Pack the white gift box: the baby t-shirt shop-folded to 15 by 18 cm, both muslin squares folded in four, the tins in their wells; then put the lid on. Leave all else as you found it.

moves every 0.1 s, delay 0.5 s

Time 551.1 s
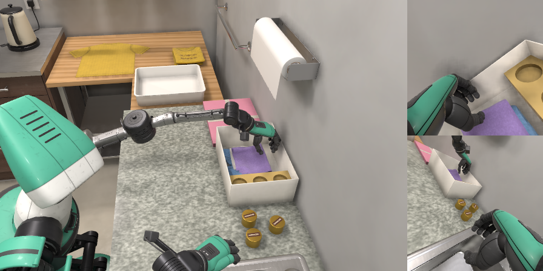C540 R509691352511598518571480568043t515518624i521576626m504576625r488577622l472579609e427686282 L561699468520598503403521487028t515475624i521432625m504431625r487431621l472429609e446677472

Re498498500 L470488492499500504500
L469494490499500504500
L469496489499500504500
L469500488500500504500
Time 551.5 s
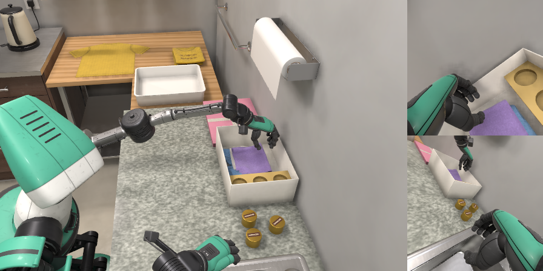C540 R509691352511598518571480567043t515518624i521576626m504576625r488577622l472579609e427686282 L557691466517599503402517487028t515475624i521432625m504431625r487431621l472429609e445673471

L469500488500500504500
L469500488499500504500
L470501489499500505500
L473507490499500506500
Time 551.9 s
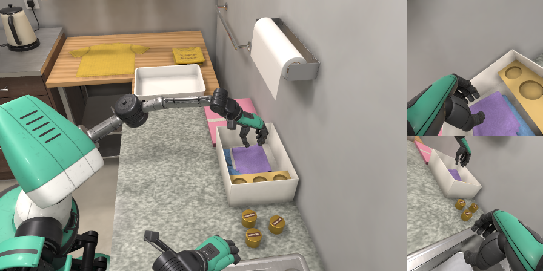C540 R509691352511598518571480567043t515518624i521576626m504576625r488577622l472579609e427685282 L547686463513599502402513487028t515475624i521432625m504431625r487431621l472429609e438666483

L476514492499500506500
L485519495
L494520499e497504507
L499517500e498503504
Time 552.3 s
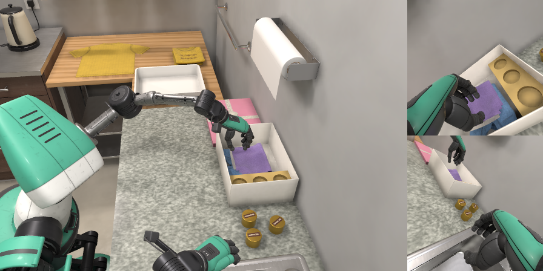C540 R509691352511598518571480567043t515518624i521576626m504576625r488577622l472579609e427685282 L532686457507600502401507486028t515475624i521432625m504431625r487431621l472429609e431663492

L499512499
L499506499
L500501500
hold
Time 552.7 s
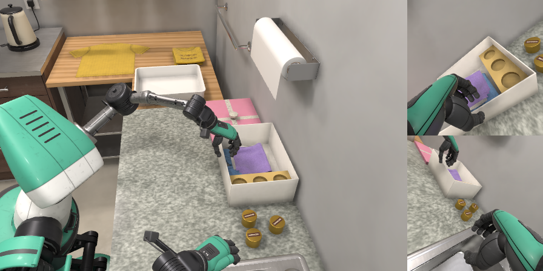C540 R509691352511598518571479567043t515518624i521576626m504576625r488577622l472579609e427685282 L522690454501600501401501486028t515475624i521432625m504431625r487431621l472429609e428664497

hold
L498500499
L497500499
L495499500
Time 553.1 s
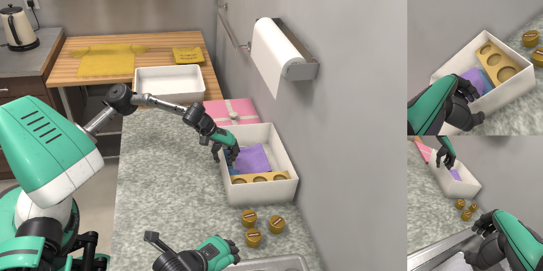C540 R509691352511598518571480567043t515518624i521576626m504576625r488577622l472579609e427686282 L522697454500600501401500486028t515475624i521432625m504431625r487431621l472429609e428665498

L493499500
L491499499
L491499499
L490499499
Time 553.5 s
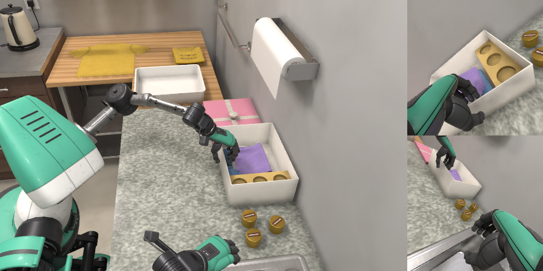C540 R509691352511598518571480567043t515518624i521576626m504576625r488577622l472579609e427686282 L521698454500600501401500486028t515475624i521432625m504431625r487431621l472429609e428665498

L490499499
L490499499
L490500499m500501500
L491500499i499501500
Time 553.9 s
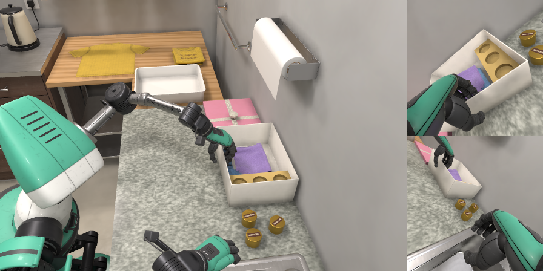C540 R509691352511598518571480568043t515518624i521576626m504576625r488577622l472579609e427686282 L518697453500600500401500486028t515475624i521432625m504431625r487431621l472429609e426665500

L491499498
L491499498
L491500499
L493500500m500501500
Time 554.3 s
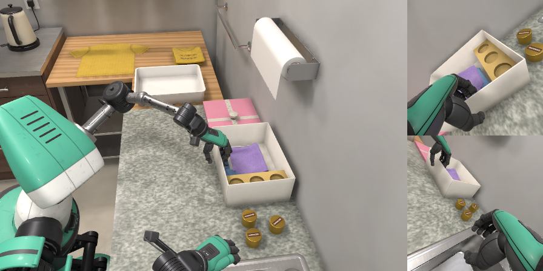C540 R509691352511598518571480567043t515518624i521576626m504576625r488577622l472579609e427686282 L514697453500600501401501486029t515475624i521431625m504431625r487431621l472429609e424665502

L496499500
L498499499i500502500e498497500
Le498497500
Li501502500m500502500
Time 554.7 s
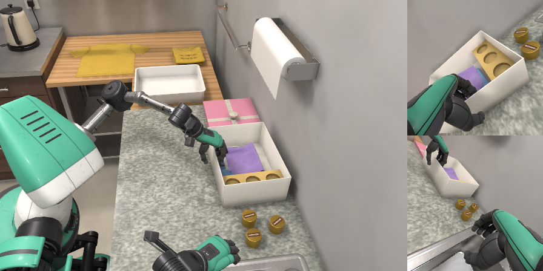C540 R509691352511598518571480567043t515518624i521576626m504576625r488577622l472579609e427686282 L511697452500600501401501486029t515475624i521431625m504431625r487431621l472429609e422665504

Lm500501500
hold
L500499500
L502495501
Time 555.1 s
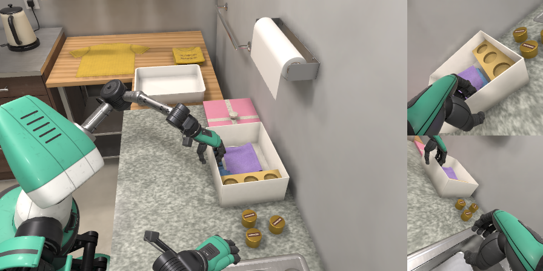C540 R509691352511598518571480568043t515518624i521576626m504576625r488577622l472579609e427686282 L509697452500600500401500486029t515475624i520431626m504431625r487431621l472429609e421665504

L504490501
L506482503
L507475507500500498500i500499500m500499500
L506473513500501497500
L506475520500501496500
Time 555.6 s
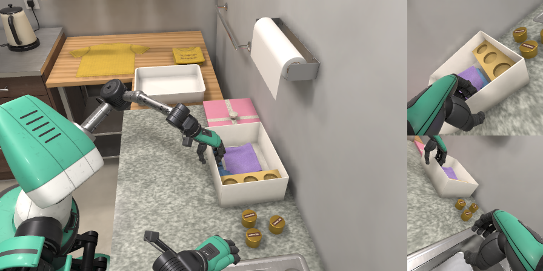C540 R509691352511598518571480568043t515518624i521576626m504576625r488577622l472579609e427685282 L509697452500600500401500486028t515475624i521432626m504432626r487431621l472429609e421665504

L508478526500503496500e493498505
L510482530501505497500e493500506
L510486533501505497500e495504507
L510489534500506497500e495506508
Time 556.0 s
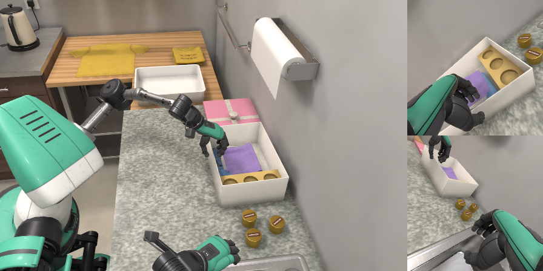C540 R509691352511598518571480567043t515518624i521576626m504576625r488577622l472579609e427685282 L512689454502600501401502487028t515475624i521432626m504432625r487431621l472429609e422663503

L509491534500506497500
L508492534500506496500
L506495532500506497500
L505496530500506497500
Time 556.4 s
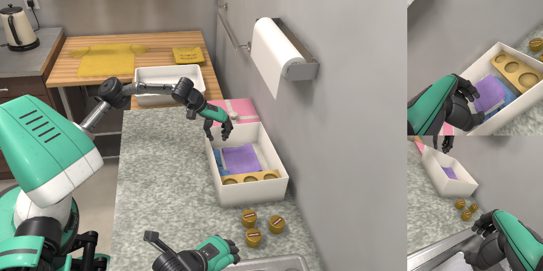C540 R509690352511598518571479567043t515518624i521576626m504576625r488577622l472579609e427685282 L516680466507600501401507492028t515475624i521432626m504431626r487431621l472429609e420663504

L504497523500505498500
L502499517500503499500
L501499508500501499500
L500499502
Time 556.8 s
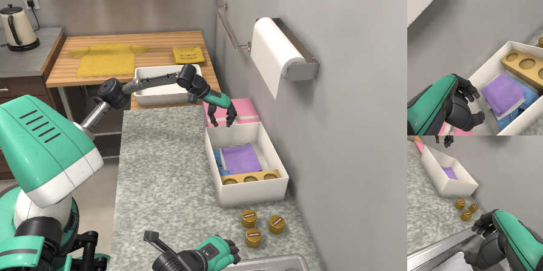C540 R509690352511598518571479567043t515518624i521576626m504576625r488577622l472579609e427685282 L520677479511599500401511500028t515475624i521432626m504431626r487431621l472429609e418666508

hold
hold
Rt500499500i500502500
Rt500494501i501508501m500504500r500495499l500499500
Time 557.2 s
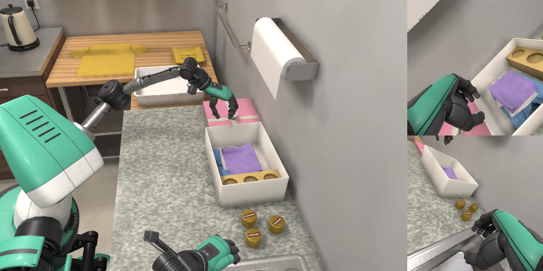C540 R509691352511598518571480567043t515518624i521576626m504576625r488577622l472579609e427685282 L522676490513599499401513507028t515475624i521432626m504431626r487431621l472429609e418668510

Rt500483501i501516501m501514501r500481489l502486498
Rt500475500i502524500m501523501r502464466l506466484
Rt500477498i502521498m502525500r502471454l506463465
Ri502513497r502485459l504477457
Rt500494498l501493470
Rl500500485
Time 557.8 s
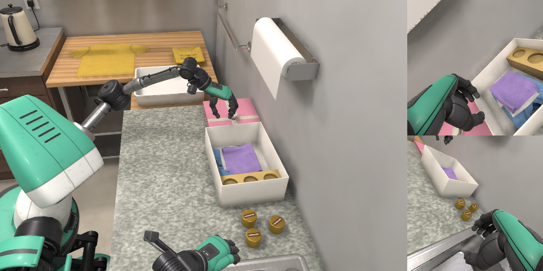C540 R509691352511598518571480567046t515516624i521578626m504577625r488576621l472579609e427685282 L522676490514599499401514507028t515475624i521432626m504431626r487431621l472429609e417669510

Rr500500498
Rr500500498l500501497
Rl501500498
hold
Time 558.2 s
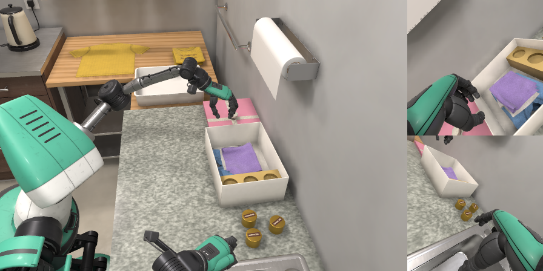C540 R509691352511598518571480567096t515491624i523603625m506602626r490541581l478541584e427685282 L522676490514599499401514507028t515475624i521432626m504431626r487431621l472429609e417669510

hold
hold
hold
hold
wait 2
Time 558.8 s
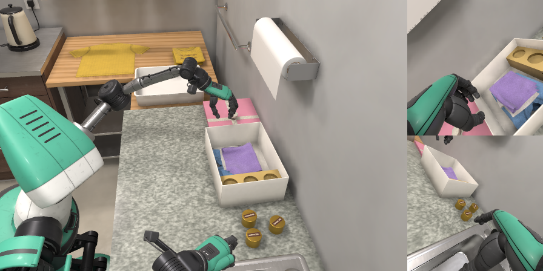C540 R509691352511598518571480567096t515488623i524603625m506606626r490540566l479539560e427685282 L522676490514599499401514507028t515475624i521432626m504431626r487431621l472429609e417669510

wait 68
B500504500
B500515500
B500528499
B500541499
B500551499
B500557499
B500558499
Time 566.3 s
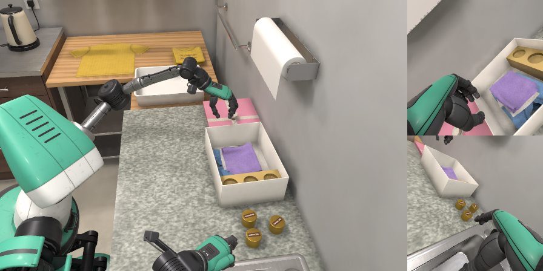C540 R509691353511598518571479567096t515488623i524604625m506606626r490540566l479539560e427685283 L522675491514599500401514507028t515475624i521432626m504431626r487431621l472429609e417669510

B499557499
B499552499
B500543499
B500531500
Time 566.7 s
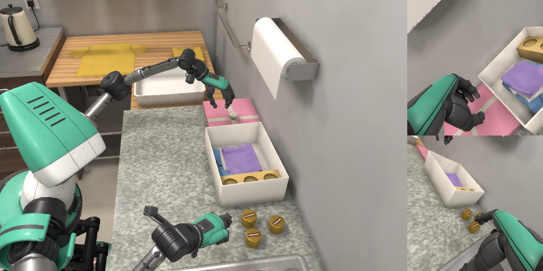C540 R506691372511598518571479567096t515488623i524604625m506606626r490540566l479539560e424685299 L519676510514599499401514507028t515475624i521432626m504431626r487431621l472429609e415668527

B500517500
hold
hold
hold
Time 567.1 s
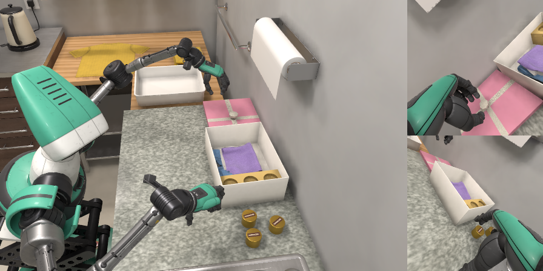C540 R503690396512598517571480567096t515488623i524604625m506606626r490540566l479539560e420685323 L516676534514599499401514508028t515475624i521432626m504431626r487431621l472429609e412669551

hold
hold
hold
hold
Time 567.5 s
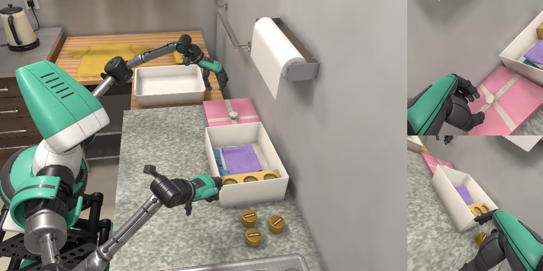C540 R502691401511598518571480567096t515488623i524604625m506606626r490540566l479539560e419685332 L515676539514599499401514508028t515475624i521432626m504431626r487431621l472429609e411669559

hold
hold
hold
hold
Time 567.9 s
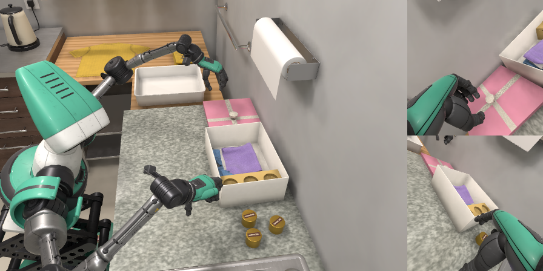C540 R502690402511598518571480567096t515488623i524604625m506606626r490540566l479539560e419685332 L515676539514599499401514508028t515475624i521432626m504431626r487431621l472429609e411669559

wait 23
R504500500499501501500t500508502i500498501m500498500
R510500500498503502500t500513502i500492501m500493500
R518501501497505503500t500516501i500489500m500489499
R524501502496506504500t500511500i500489500m500489500
R528502502496507504500t500503500i500492500m500489500
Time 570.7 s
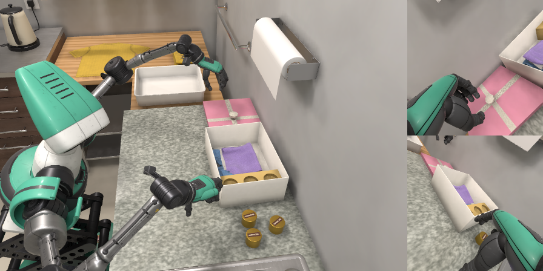C540 R502691401511598518571480567096t515488623i524604625m506606626r490540566l479539560e419685332 L515676539514599499401514508028t515475624i521432626m504431626r487431621l472429609e411669559

R529503503495508504500t500502500i500496500m500495500
R530505504494508505500t500502500i500501500m500501500
R530506505494509505500t500508500i500501500m500501500r500500499l500500499e523487526
R530509506494509505500t500501500i500499500m500498500r500501500l500501500e520486527
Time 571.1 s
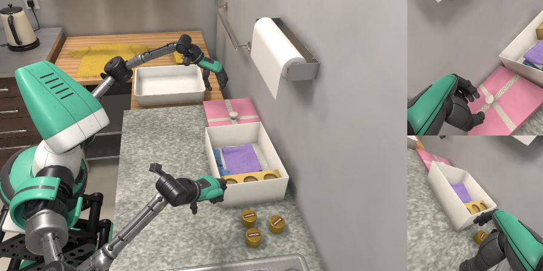C540 R507691401509598515575483564083t515500625i524596626m506599625r490540566l479539560e423684334 L515676539514599499401514508028t515475624i521432626m504431626r487431621l472429609e411669559

R529510507494509505500t500505500m500496500e520490529
R527513507495508505500t500497500r500500501l500500501
R525516506496507504500t500497500m500499500
R521518504497506503500
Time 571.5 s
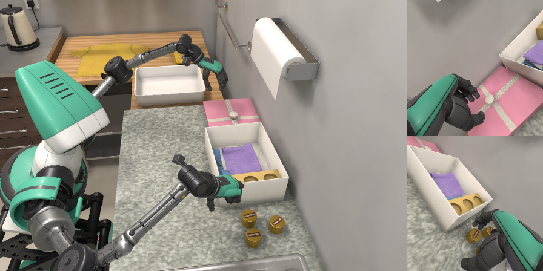C540 R519692402503600507582494557070t515505624i524589626m506591625r490540566l479539560e433680343 L515676539514599499401514508028t515475624i521432626m504431626r487431621l472429609e411669559

R517518503497505503500
R512515502498503502500
R507511502499502501500
R503506501
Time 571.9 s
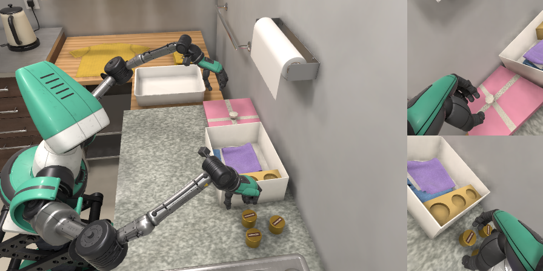C540 R531697404494600499589506546064t515509625i524588626m506588625r490541566l479540560e443675356 L515676539514599499401514508028t515475624i521432626m504431626r487431621l472429609e411669559

hold
hold
hold
hold
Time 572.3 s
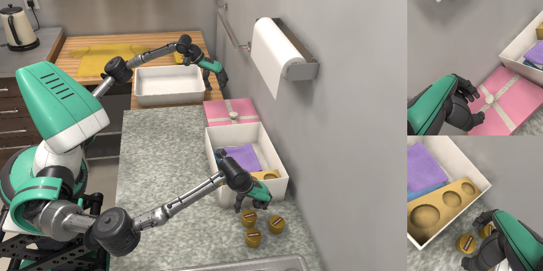C540 R538704406489599496591512539068t515506625i524588626m506588625r490540566l479539560e449676365 L515676539514599499401514508028t515475624i521432626m504431626r487431621l472429609e411669559

R500503499
R500506498
R500510498
R500512498
R500512499
R500511500
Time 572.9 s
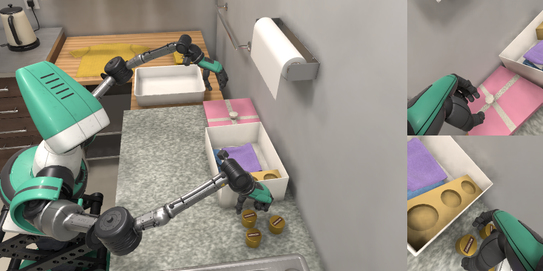C540 R540706406489599495592512538068t515506625i524588626m506588625r490540566l479539560e449677365 L515676539514599499401514508028t515475624i521432626m504431626r487431621l472429609e411669559

R500510500
R500508500
R499504500
R499501500
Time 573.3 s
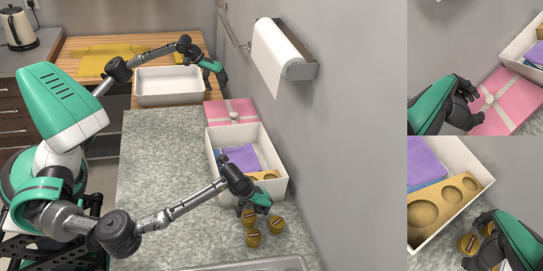C540 R540710405489599495592512538068t515506625i524588626m506588625r490540566l479539560e449679364 L515676539514599499401514508028t515475624i521432626m504431626r487431621l472429609e411669559

hold
hold
hold
hold
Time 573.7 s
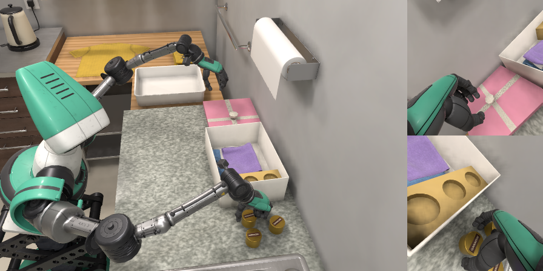C540 R540715405489599495592512538068t515506625i524588626m506588625r490540566l479539560e449681363 L515676539514599499401514508028t515475624i521432626m504431626r487431621l472429609e411669559

R500499501
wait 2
R499500500
hold
Rt500502500i500499500m500497500
Rt500504500i500496500m500495500
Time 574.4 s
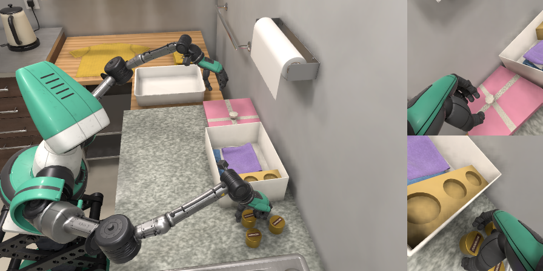C540 R540715405489599495592512538068t515506625i524588626m506588625r490540566l479539560e449681363 L515676539514599499401514508028t515475624i521432626m504431626r487431621l472429609e411669559

Rt500504500m500495500
Rt500504500i500497500m500495500
Rt500504500i500496500m500495500
Rt500504500i500496500m500495500
Rt500504500i500496500m500495500
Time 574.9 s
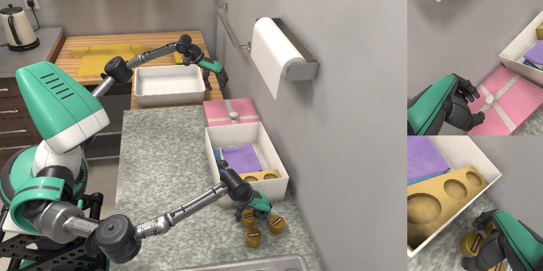C540 R540715405489599495592512538067t515506625i524588626m506588625r490540566l479539560e449681363 L515676539514599499401514508028t515475624i521432626m504431626r487431621l472429609e411669559

Rt500504500i500495500m500495500
Rt500504500i500495500m500495500
Rt500504500i500495500m500495500
Rt500499500i500494500m500499500
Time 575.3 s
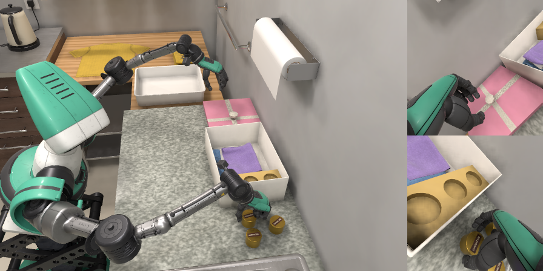C540 R540715405489599495592512538057t515510625i524584626m506581625r490540566l479539560e449681363 L515676539514599499401514508028t515475624i521432626m504431626r487431621l472429609e411669559

Ri500494500
Ri500494500
Ri500494500
Rt500505499i500498499m500498499l500500499
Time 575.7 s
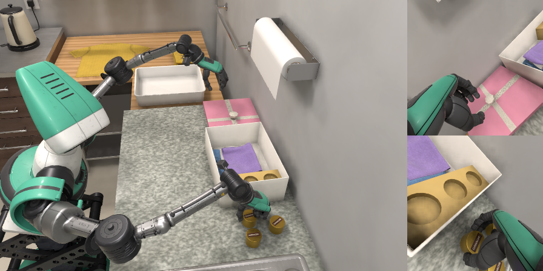C540 R540715405489599495592512538047t515514625i523578626m506575625r490540566l479539560e449681363 L515676539514599499401514508028t515475624i521432626m504431626r487431621l472429609e411669559

Rt501513499i500496499m500495499r500500498l500500498
Rt501519497i499493498m500492498r500500497l501500497
Rt501519497i499491498m500492498r500500497
Rt501519497i499489498m500490498r500500497l501501497
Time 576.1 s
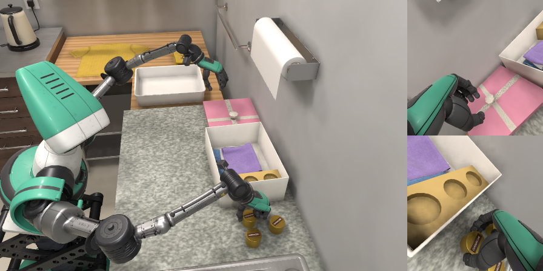C540 R540715405489599495592512538045t515513625i524571626m506575626r490540566l479539560e449681363 L515676539514599499401514508028t515475624i521432626m504431626r487431621l472429609e411669559

Rt501512498i499492498m500492498r500500497
Rr500500497l500500498
Rt501513498m500493498r500500497l500500498
Rl500500498
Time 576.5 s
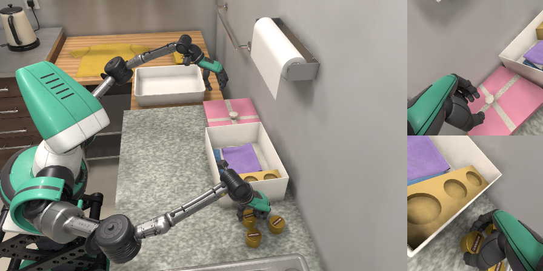C540 R540715405489599495592512538041t515516624i524570626m506573625r490540565l479539558e449681363 L515676539514599499401514508028t515475624i521432626m504431626r487431621l472429609e411669559

Ri499494499r500501497l500501498
R500495500
R500491500l500501498e500494503
R499485500r500501498e500491504
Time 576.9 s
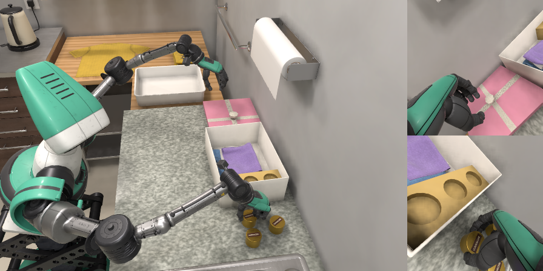C540 R540715405489599495592512538041t515515624i524569625m506573625r490540561l479540555e449681363 L515676539514599499401514508028t515475624i521432626m504431626r487431621l472429609e411669559

R499479500e500489506
R500473501
R499470501500499500500t502514498r499502499l500501499
R498467502500497500500t502516498i499492498m500493498
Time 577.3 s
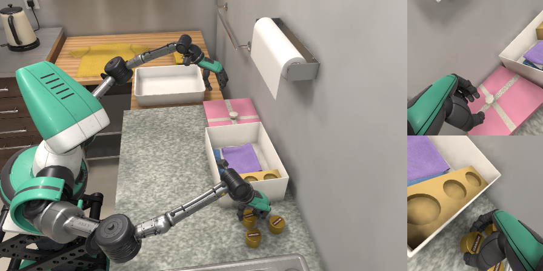C540 R540714405489599495592512538041t515515624i524569626m506573625r490541558l479541553e449681363 L515676539514599499401514508028t515475624i521432626m504431626r487431621l472429609e411669559

R497465502500495500500t502518498m500492498
R496467503500493500500t502520497i499491498m500491498
R494469505500491500500
R491473511500488500500i498490498m499491497
